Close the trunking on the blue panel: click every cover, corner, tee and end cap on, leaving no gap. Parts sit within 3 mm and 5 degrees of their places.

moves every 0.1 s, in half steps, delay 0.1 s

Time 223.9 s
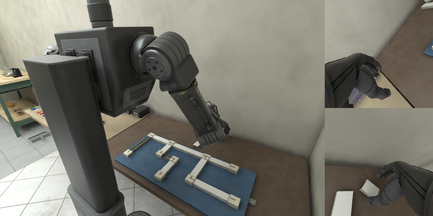C525 R577638452500600500598500519050t513508605i520570605m505570605r492533555l482533550e538581373 L438610494500600500422500437050t513492604i520430605m506430605r492466555l482467550e359522469

R500536496i500495500
R502528496t500505500i500495500m500495500
Rt500504500i500495500m500495500
Rt500504500i500495500m500495500
R499502497t500504500i500495500m500495500
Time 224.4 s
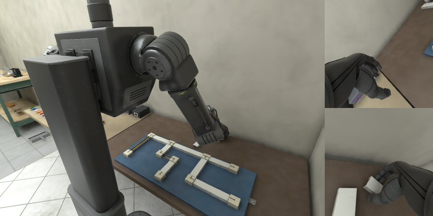C525 R577644451500600500598500519036t513514605i520563605m505563605r492533555l482533550e537581374 L438610494500600500422500437050t513492604i520430605m506430605r492466555l482467550e359523469

Rt500504500i500495500m500495500
Rt500505500i500495500m500495500
Rt500505500i500495500m500495500
R501498498t500500499i500497500m500497500
Rt500509498i499496499m500496498
Rt501518496i499493498m500493497r500500498l500500498
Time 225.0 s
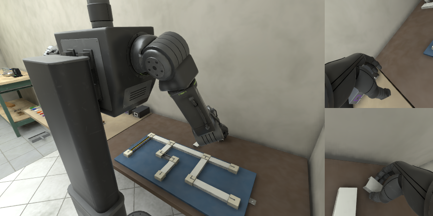C525 R577644451500600500598500519026t513517605i520556606m505557606r492533555l482533550e536581374 L438610494500600500422500437050t513492604i520430605m506430605r492466555l482467550e359523469

Rt502525493i499490497m500491496
R501490498r500500497e509496499
R501480498t502524493i499488497m500489496l501500498
R502466496t502523493r500500498
R496456494r500500498l501500498
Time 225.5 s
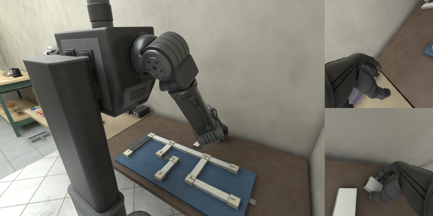C525 R577642451500600500598500519024t513520605i521556606m506556605r492533552l483533547e538581373 L438610494500600500422500437050t513492604i520430605m506430605r492466555l482467550e359523469

R475452483500492500500
R447454471500484500500i498488496r500500498l500500498
R413468455500474500500
R388482442500468500500t503523493r500500498l500500498e487514412
R372494434500466500500e483512406
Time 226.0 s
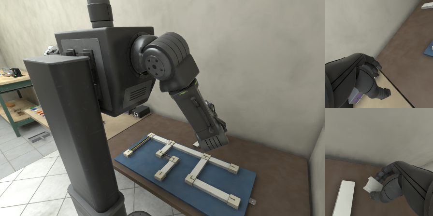C525 R567633447500600500596499529024t512519605i521555606m506556605r492533550l482533545e537583361 L438610494500600500422500437050t513492604i520430605m506430605r492466555l482467550e359522469

R366498431500464500500e479506409
R364502432500464500500e475504414
R362502432500462500500r500501499l500501500e459506416
R362502432503462499500e425512410
R361502429506464496500e387512401
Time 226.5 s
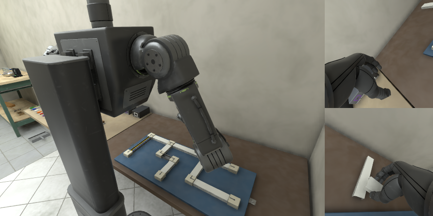C525 R542633434501600501586498550024t513519605i521555606m506556605r492533548l482533544e533584346 L438610494500600500422500437050t513492604i520430605m506430605r492466555l482467550e359523469

R362500430509464493500e372504397
R364500431510466491500e395488404
R370500433508466490500t504524492r499501499l500501499e429478416
R380502439508468490500e457474432
R400508448508472492500e472476447
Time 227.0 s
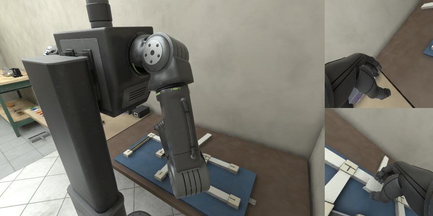C525 R511633418506600508568490572024t513519605i521556606m506556605r492535548l482534543e510583323 L438610494500600500422500437050t513492604i520430605m506430605r492466555l482467550e359523469

R426512460505478493500e480482464
R456512475e489490480
Rt502523493r500501500l500501500
hold
hold
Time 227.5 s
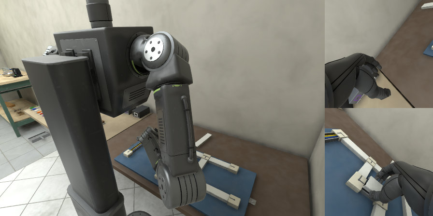C525 R499635412509599511559486580024t514520605i521556606m506556605r491535547l482535543e508581318 L438610494500600500422500437050t513492604i520430605m506430605r492466555l482467550e359523469

R501500498
R501500498501500503500
R504504495505500509500
R508506492509498515500
R508510490514498519500
R508510490514498519500
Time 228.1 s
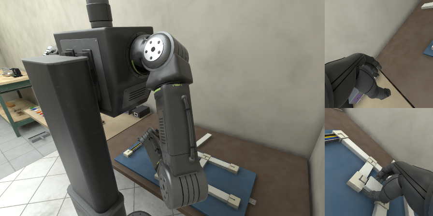C525 R499635412503599514559487580024t514520605i521556606m506556605r491536547l482535543e511579317 L438610494500600500422500437050t513492604i520430605m506430605r492466555l482467550e359523469

R508508490511500515500
R507506494504500506500
R503508497493500491500
R497512503483500478500
R498510506482500480500
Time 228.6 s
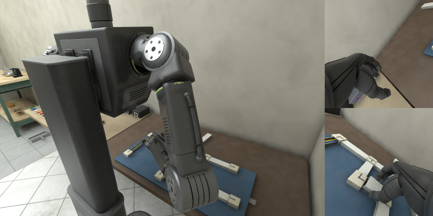C525 R500637411497598519560487579024t514520605i521556606m506556605r491536547l482535543e513578315 L438610494500600500422500437050t513492604i520430605m506430605r492466555l482467550e359523469

R501506509487500490500
R505502509485500505500
R507504505481500514500
R506504502481500514500
R502506501487500510500
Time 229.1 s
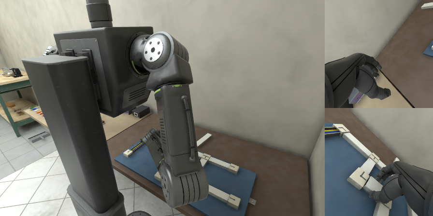C525 R500639412503600506559494581024t514519605i521556605m506556605r491536547l482535543e510581320 L438610494500600500422500437050t513492604i520430605m506430605r492466555l482467550e359523469

hold
hold
hold
R499506497t502527490i497486495m498488495
R499514497t503534485i497483493m498484493
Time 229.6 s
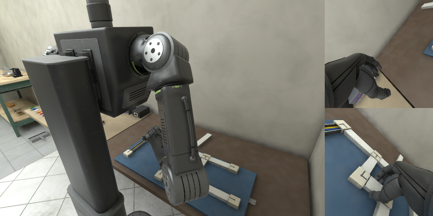C525 R500640412498600500559501581024t514519605i521556605m506556605r491536547l482535543e510582322 L438610494500600500422500437050t513492604i520430605m506430605r492466555l482467550e359523469

R499518497t503535485i497482493
R501518498t503536485i497480493m500482493e507502505
R502518496t504536484
R502520496t504536484
Ri499481493
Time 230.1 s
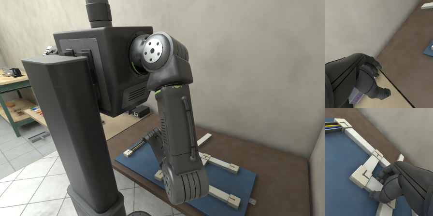C525 R500641412499600501559500581023t513520605i518555605m506555605r491536547l482535543e511582322 L438610494500600500422500437050t513492604i520430605m506430605r492466555l482467550e359523469

R502518496
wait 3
R500514496t501520495i498491498m499491497
R500508496t500501500i499500500m500499500
R500504496t500499500i500501500m500501500
R500502496t500498500i500501500m500501500
R499496497t500498500i501501500m500502500
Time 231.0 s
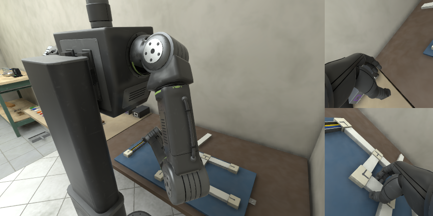C525 R500642412498600500559501581027t514518605i521557605m506557605r491536547l482535543e511582322 L438610494500600500422500437050t513492604i520430605m506430605r492466555l482467550e359523469

R499488497t500498500i500502500m500502500
R499470497t499494500i500509500m500509500r500500501l500498502
R506454500500496500500t499490500i499514500m500513500r500498505l500499502
R530454517500476500500t499492500i499511500m499511500l501498505
R558466537500454500500r500499503l501499502
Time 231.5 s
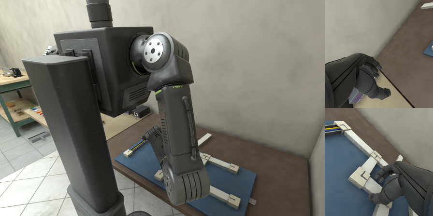C525 R500637412498600500558501582045t513510605i521568606m506567605r491534550l481534545e513582322 L438610494500600500422500437050t513492604i520430605m506430605r492466555l482467550e359523469

R585482555503436499500t500499500r500500502l500500501
R599492565503428499500r500500502l500500501
R605496570503424499500r500499502
R605498570500422500500r500500502
R605498570500422500500r500500502l500500501
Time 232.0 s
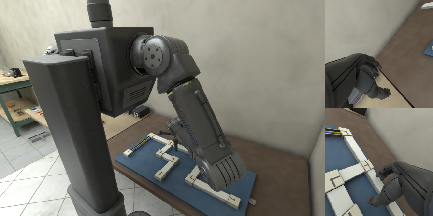C525 R515634423499600500520500598050t513508605i520571606m505571605r492534553l482533547e537578330 L438610494500600500422500437050t513492604i520430605m506430605r492466555l482467550e359523469

R606498568502424501500l500500501
R608496569502424501500l500500501
R610496568502426501500l500500501
R607500566503428499500
R598506562503434499500l501500501
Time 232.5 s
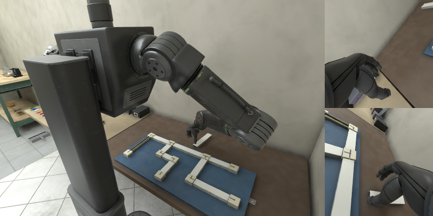C525 R537634438500600499463501593050t513508605i520571606m505571605r492534555l482533549e562563350 L438610494500600500422500437050t513492604i520430605m506430605r492466555l482467550e359523469

R571516549502444501500
R544522534502456501500
R520520515502472501500
hold
hold
